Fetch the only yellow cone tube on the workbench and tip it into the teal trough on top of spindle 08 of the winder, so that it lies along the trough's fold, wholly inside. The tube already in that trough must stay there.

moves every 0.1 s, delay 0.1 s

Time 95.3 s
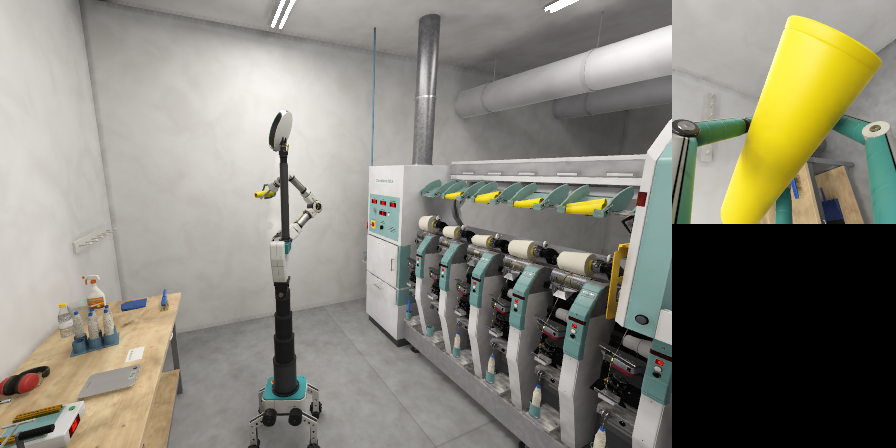C510 R357549812434551555539586467027t500479699i517510699m483510699e457569814

B492497488
B483494477
B474491464
B465489453
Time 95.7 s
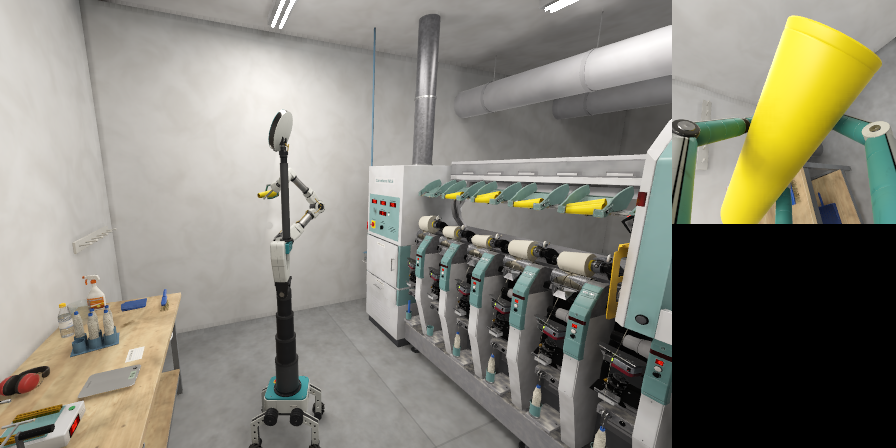C510 R367550817438552559538586465027t500479699i517510699m483510699e473570813

B458487444
B452485437
B448484430
B445484426
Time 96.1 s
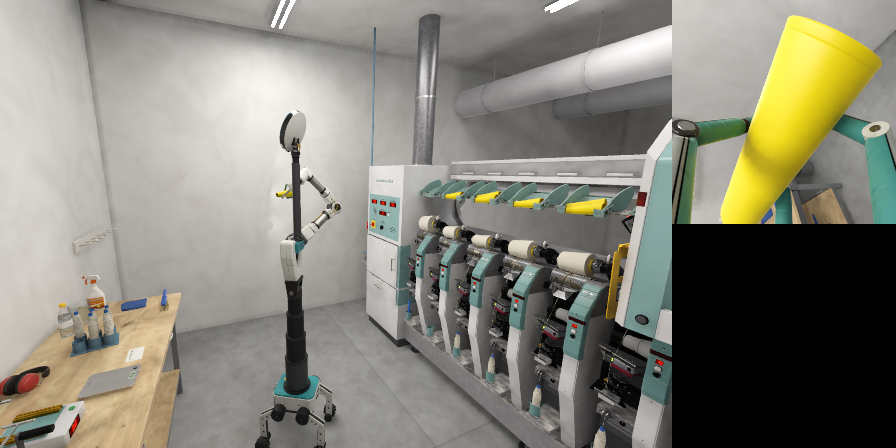C510 R402550828447552568531586459027t500479699i517510699m483510699e501569808

B443484424
B443484425
B445484427
B449485431
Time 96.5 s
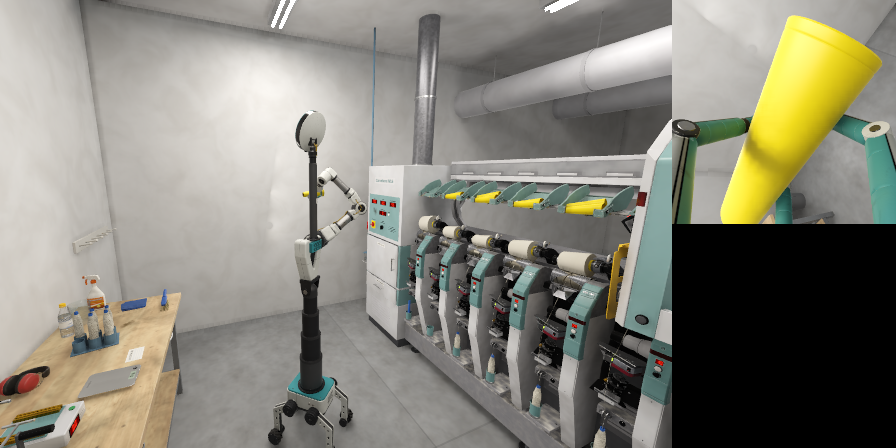C510 R457550832464551578521586453027t500479699i517510699m483510699e547569790

B454486437
B459488445
B466489454
B474492465
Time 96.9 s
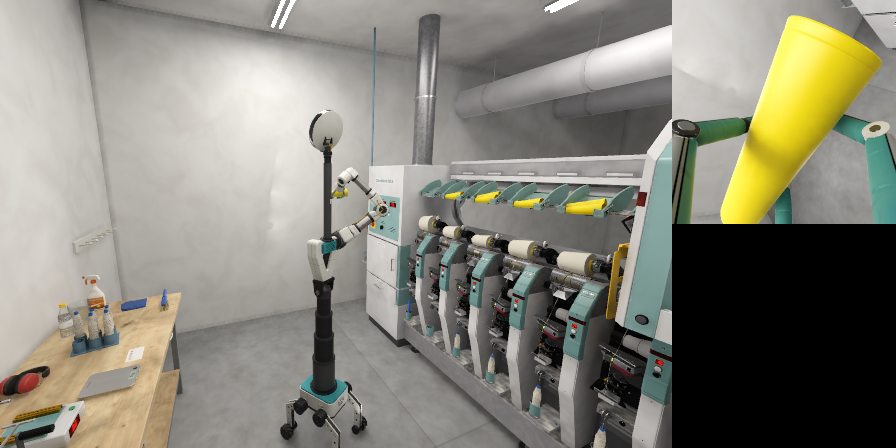C510 R506549825481551584511586450027t500479699i517510699m483510699e588568762

B483494477
B492497489
B497497493
B496491487
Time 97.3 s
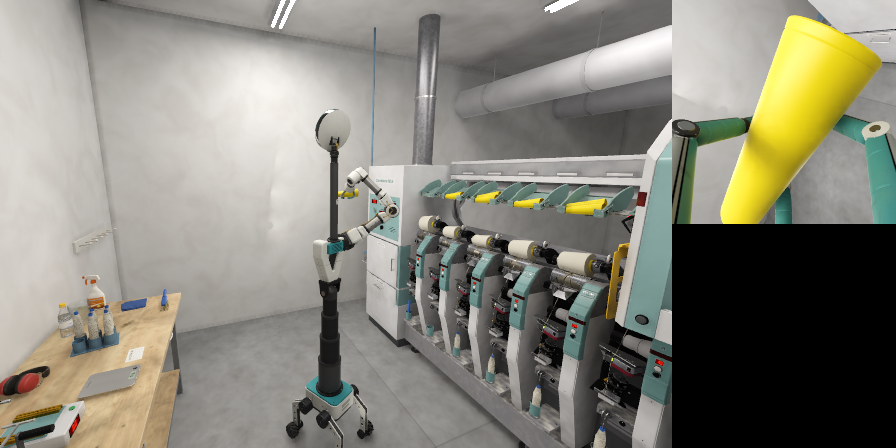C510 R519549820486551585508586449027t500479699i517510699m483510699e595568756

B491483475
B485475463
B480467453
B475461444
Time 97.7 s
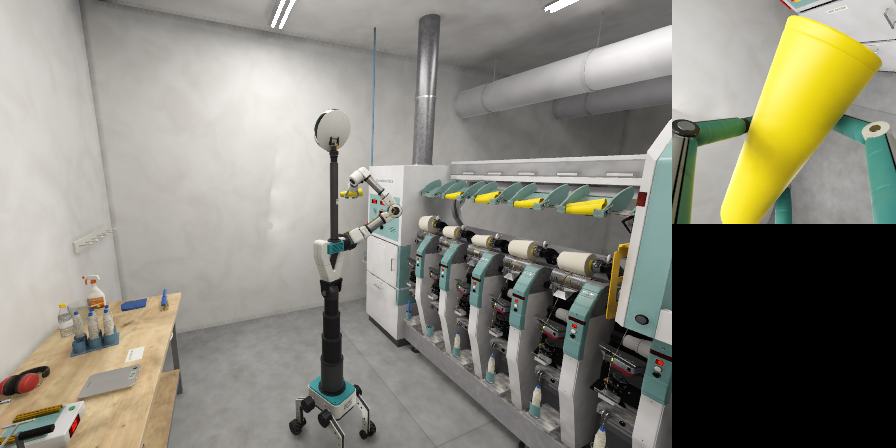C510 R536549820495551586504586449027t500479699i517510699m483510699e612570749

B471457436
B469455430
B467453426
B466453424
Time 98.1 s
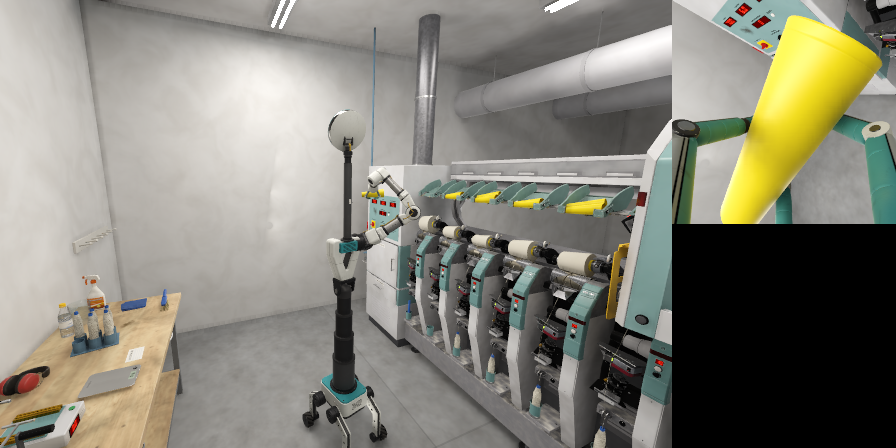C510 R584550815511552585493586449027t500479699i517510699m483510699e642570727

B466453424
B467454427
B469455431
B473459437
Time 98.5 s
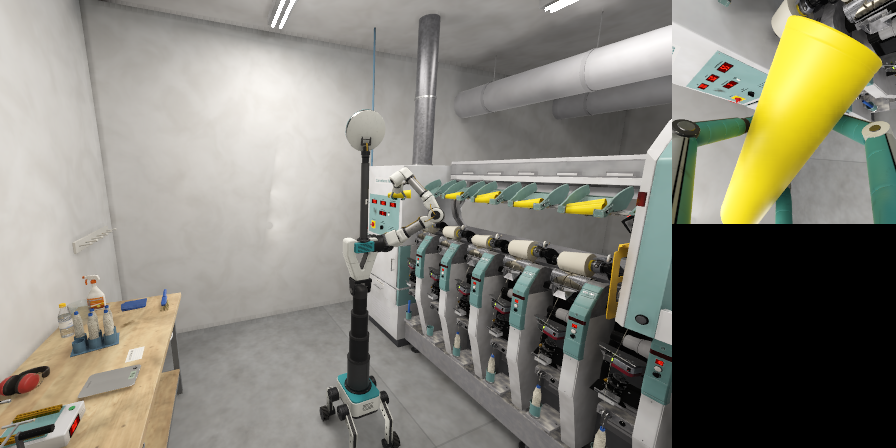C510 R625550798528551581483586452027t500479699i517510699m483510699e662569704

B477464445
B481470455
B485477466
B490485477
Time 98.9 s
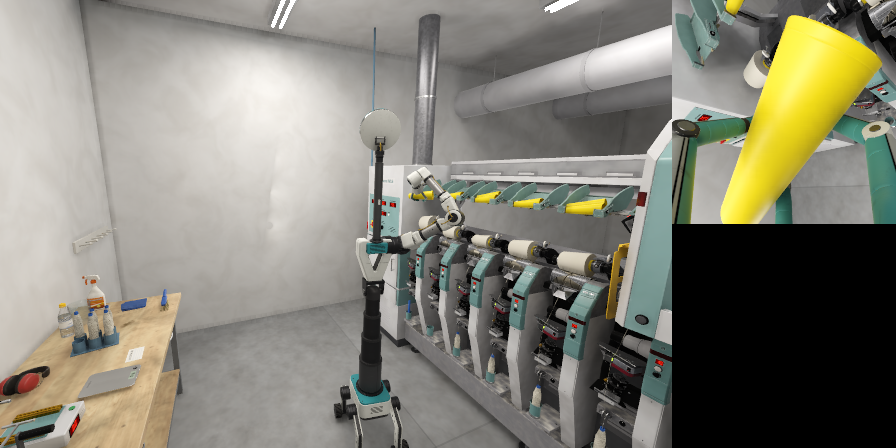C510 R661550775543551574474586456027t500479699i517510699m483510699e679568675

B495493488
B500496493
B503491488
B504481476
